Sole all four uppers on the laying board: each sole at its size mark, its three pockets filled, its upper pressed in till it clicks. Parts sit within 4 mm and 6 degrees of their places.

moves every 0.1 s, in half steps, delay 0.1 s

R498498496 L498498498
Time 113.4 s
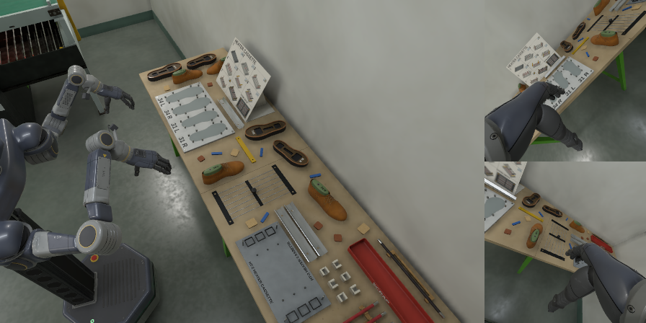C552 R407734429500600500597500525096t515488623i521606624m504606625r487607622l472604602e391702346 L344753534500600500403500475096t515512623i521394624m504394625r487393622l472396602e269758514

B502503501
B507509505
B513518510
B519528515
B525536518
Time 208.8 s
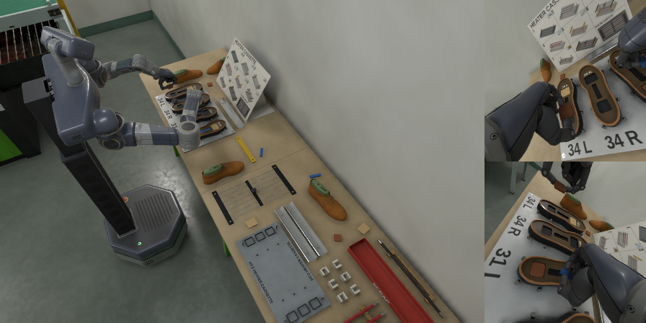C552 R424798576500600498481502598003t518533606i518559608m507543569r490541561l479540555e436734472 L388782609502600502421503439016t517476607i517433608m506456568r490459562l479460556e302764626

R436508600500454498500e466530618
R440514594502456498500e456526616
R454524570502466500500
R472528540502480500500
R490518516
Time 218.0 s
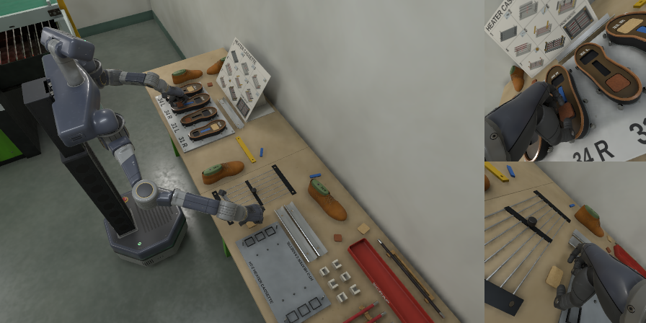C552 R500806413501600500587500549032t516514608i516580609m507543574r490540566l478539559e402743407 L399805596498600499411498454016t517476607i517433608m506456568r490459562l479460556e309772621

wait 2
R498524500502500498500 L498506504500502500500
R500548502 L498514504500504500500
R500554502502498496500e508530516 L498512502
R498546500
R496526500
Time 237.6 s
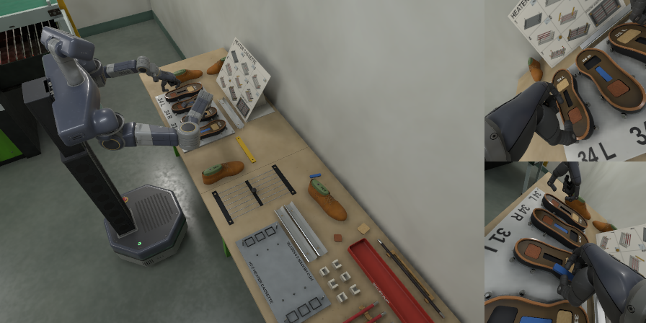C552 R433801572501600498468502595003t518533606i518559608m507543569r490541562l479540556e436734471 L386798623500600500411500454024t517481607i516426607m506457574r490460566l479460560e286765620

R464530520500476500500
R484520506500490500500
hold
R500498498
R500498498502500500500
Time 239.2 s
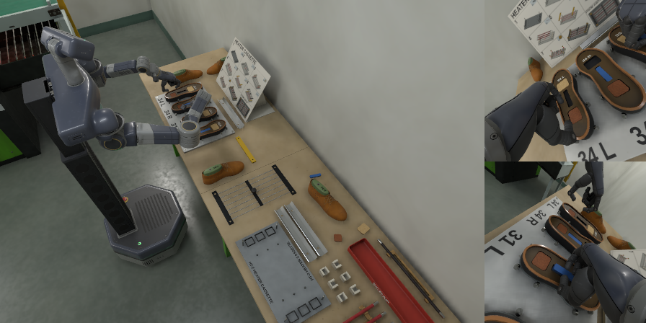C552 R426807576501600499453502588003t517533606i518559608m507543569r490541561l479540555e434741479 L386798623500600500411500454024t517481607i516426607m506457574r490460566l479460560e286766620

Rt501496501i500504500
Rt500496500i499504500
Rt500498500i499504500m500500502r500500501l501500501
Rm500500503r500500502l500500502
R500496498m500500504r500500502
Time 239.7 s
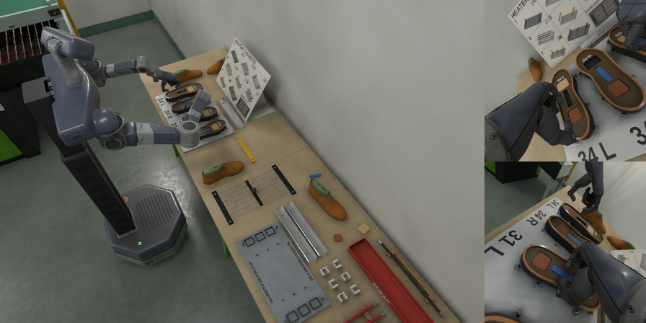C552 R426807576501600499453502588010t518529606i518564608m506543569r490541562l478540556e434741480 L386798623500600500411500454024t517481607i516426607m506457574r490460566l479460560e286766620

R500484498r500500502
R498468498r500500502l501500501
R498460496502500500500m500501501l501499502
R498460496l500499501
R500476496l500499501e502484500
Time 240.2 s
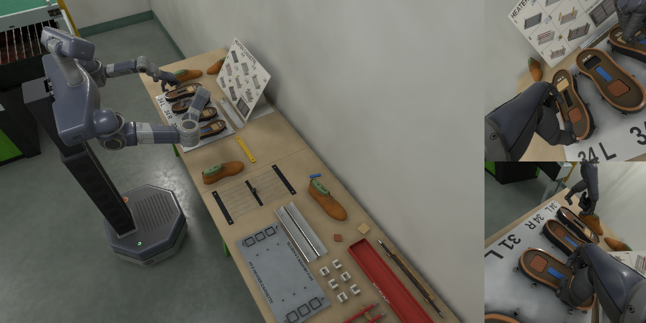C552 R426801576501600499453501588011t518529607i517565608m506543573r490540565l479540559e435738479 L386798623500600500411500454024t517481607i516426607m506457574r490460566l479460560e286766620

hold
hold
R498500498
hold
B501495499
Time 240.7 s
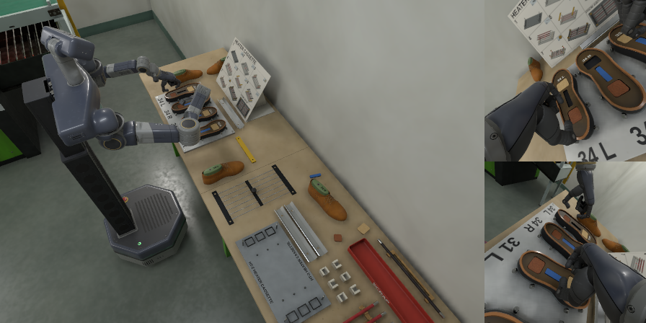C552 R426798576501600499453501588011t518529607i517565608m507544574r490540566l478539560e435736478 L386798623500600500411500454024t517481607i516426607m506457574r490460566l479460560e286765620

B503486497
B504476495
B506467492
B508459490
B509451489
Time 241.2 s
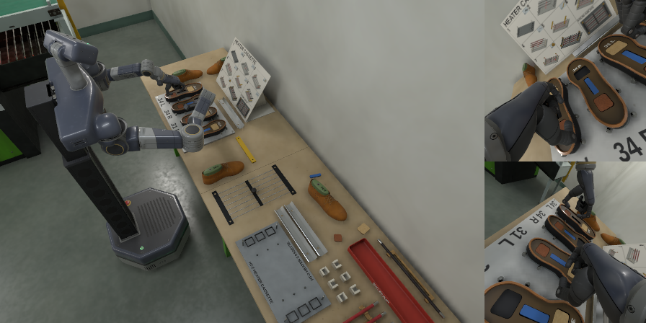C552 R435798565501600499455501589011t518529607i517565608m507544574r490540566l478539560e441736469 L395798612501600500410500456024t517481607i516426607m506457574r490460566l479460560e294765613

B510445488
B511440487
R498498496502500500500 B511437485
B512434484
B512433484
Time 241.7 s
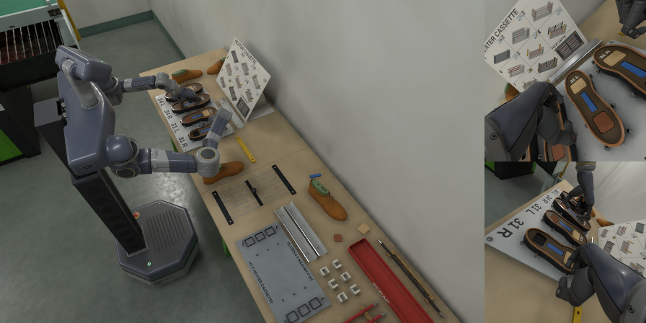C552 R457798533501600500459500591011t518529607i517565608m507544574r490540566l478539560e458736438 L420798582500600500408500460024t517481607i516426607m506457574r490460566l479460560e318765589

B512434485
B511436486
B511439486
B510444487
R498498500 B509450488
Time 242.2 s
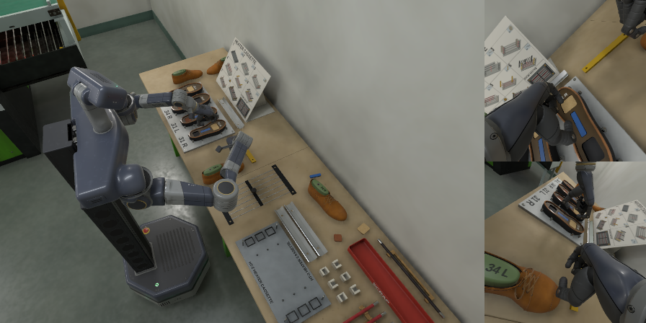C552 R480798496500600500465500594011t518529607i517565608m507544574r490540566l478539560e475736401 L446798547500600500406500465024t517481607i516426607m506457574r490460566l479460560e344765560

B508457490
B507465492
B505474494
B503484496
B501493499
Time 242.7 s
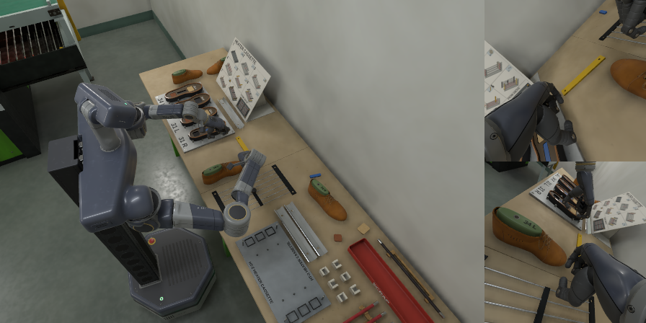C552 R492798475500600500468500595011t518529607i517565608m507544574r490540566l478539560e485736378 L460798527500600500405500468024t517481607i516426607m506457574r490460566l479460560e360765542

B502494499
B506487497
B511476494
B516466492
B520456490
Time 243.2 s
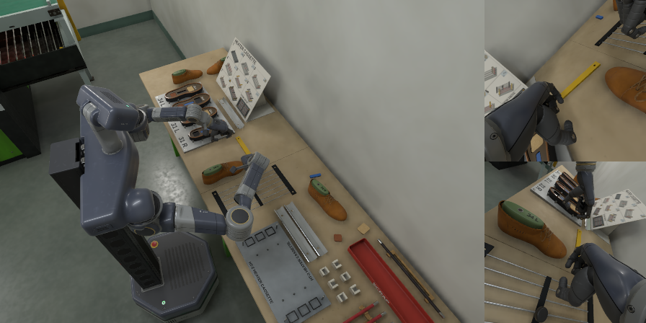C552 R497798468501600499469501595011t518529607i517565608m507544574r490540566l478539560e489736371 L466799521501600499405501470024t517481607i516426607m506457574r490460566l479460560e366765536

B522449489
B524445488
B526442487
B526441486
B526441486
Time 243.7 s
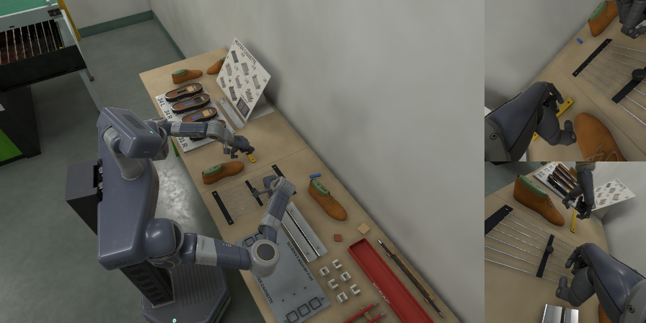C552 R521798438501600500473500596011t518529607i517565608m507544574r490540566l478539560e507736343 L492798492501600500403501474024t517481607i516426607m506457574r490460566l479460560e391765514

B525443487
B523447488
B520454489
B517462491
B514471493
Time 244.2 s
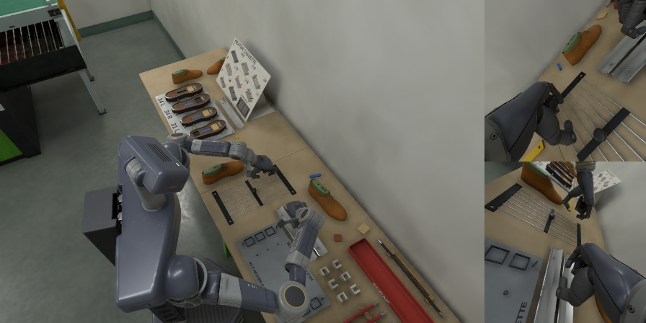C552 R543798407500600500478500597011t518529607i517565608m507544574r490540566l478539560e525736313 L517798462500600500402500479024t517481607i516426607m506457574r490460566l479460560e417765488

B509480495
B504490498
hold
hold
hold
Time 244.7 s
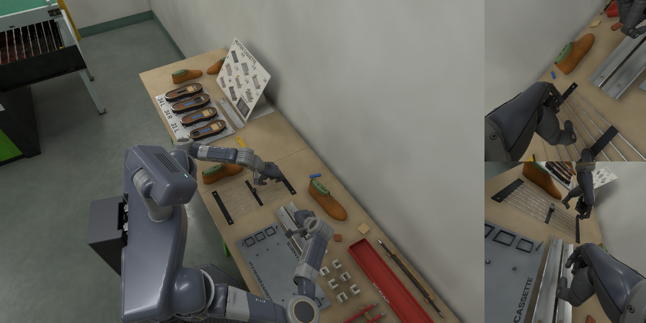C552 R548798399500600500479500598011t518529607i517565608m507544574r490540566l478539560e530736303 L522798455500600500402500480024t517481607i516426607m506457574r490460566l479460560e425765480

hold
hold
hold
hold
hold
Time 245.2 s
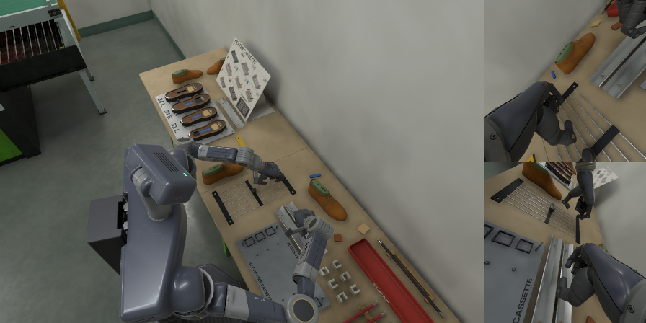C552 R548798400500600500479500598011t518529607i517565608m507544574r490540566l478539560e530736303 L522798455500600500402500480024t517481607i516426607m506457574r490460566l479460560e425765480

hold
R496480478 L520500480500502500500t500501500i500498500
R496460456 L544504458500506500500
R496440434 L566506438500508500500
R492426420e482460428 L582506426500510500500e610496496
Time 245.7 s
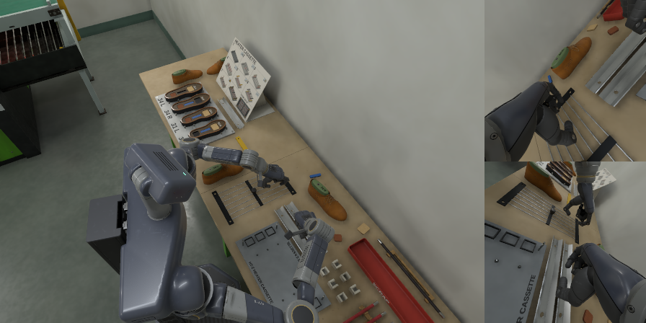C552 R548792394501600500479500598011t518529607i517565608m507544574r490540566l478539560e530734298 L529799450500600500402500482026t517482607i516425607m506457574r490460566l479460560e432766480

R490420414e476456424 L588508422502510500500e618492488
R490418414e472462428 L588508422502510498500e614492476
R492420414500500502500e468466434 L588508420500512498500e610490466
R492424420e466468442 L590506422500512498500e606486458
R492440436 L590506422500510498500e600484452
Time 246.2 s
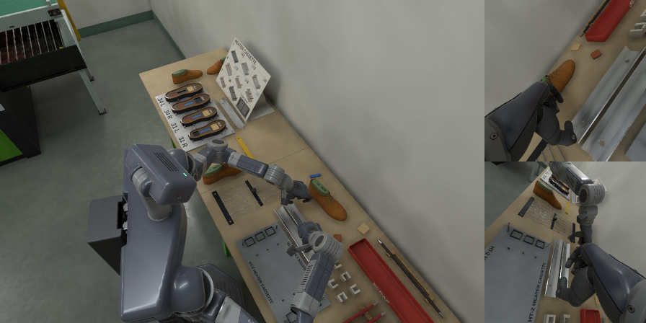C552 R546771371501600500479500598011t518529607i517565608m507544574r490540566l478539560e523724278 L553802429500600500400500493026t517482607i516425607m506457574r490460566l479460560e462764476

R494458456 L588508422500510498500e594482444
R496476478 L590508422500512498500e588480436
L590508424500512498500e584478428
R498500500 L588508426500510498500e576476422
R498500500 L582506430500510498500e568476418
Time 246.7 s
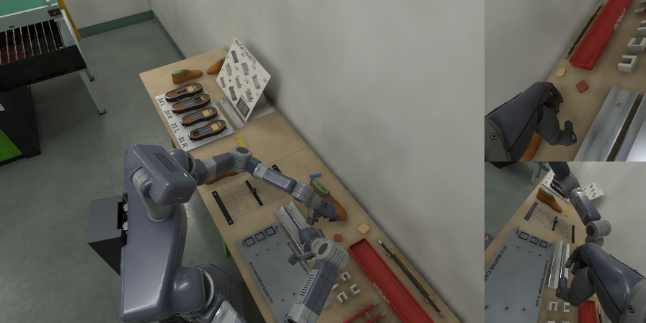C552 R545763363500600500479500598011t518529607i517565608m507544574r490540566l478539560e518720270 L578804407499600500400499503026t517482607i516425607m506457574r490460566l479460560e488759460

L566504442500508498500e550480428
L546502460498506498500e534486444
L524500482
hold
hold
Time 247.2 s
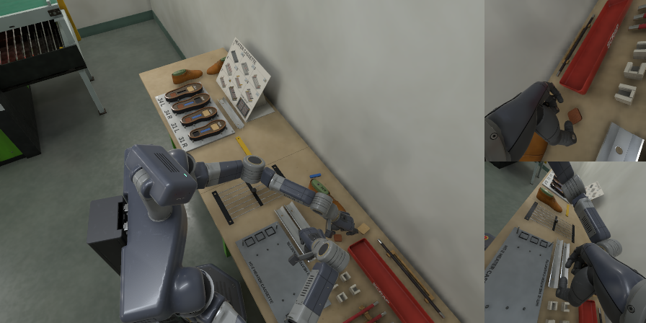C552 R545763363500600500479500598011t518529607i517565608m507544574r490540566l478539560e518720270 L591806395499600500400499509026t517482607i516425607m506457574r490460566l479460560e500754443

hold
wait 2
L498498502
L496498504
hold
hold
